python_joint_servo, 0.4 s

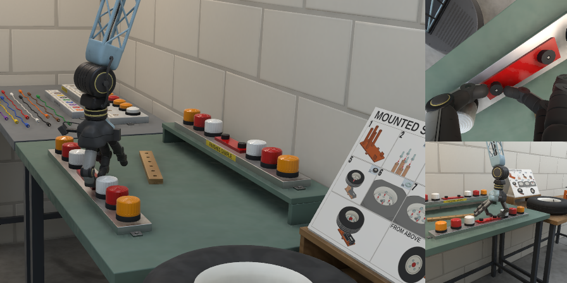R joints 1 81 2 119 -2 -24 -36, 467 23 885, 7 5 -100, 79 61 9, 28, tips 0 -27 158, 30 122 159, 0 24 160, -30 125 157. Torso joints 932. Camera -478 -1518 1448, 64 73 -24, 76 -65 5
arm.servo_j([0.015, 1.409, 0.033, 2.073, -0.042, -0.412, -0.628])
arm.gripper.move(0.028)
arm.move_thumb(0.000, -0.027, 0.158)
arm.move_index(0.030, 0.122, 0.159)
arm.move_middle(0.000, 0.024, 0.160)
arm.move_ring(-0.030, 0.125, 0.157)
torso.move(0.932)

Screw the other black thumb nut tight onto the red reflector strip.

arm.servo_j([0.019, 1.408, 0.038, 2.069, -0.034, -0.401, -0.618])
arm.gripper.move(0.018)
arm.move_thumb(0.000, -0.022, 0.158)
arm.move_index(0.030, 0.125, 0.156)
arm.move_middle(0.000, 0.019, 0.160)
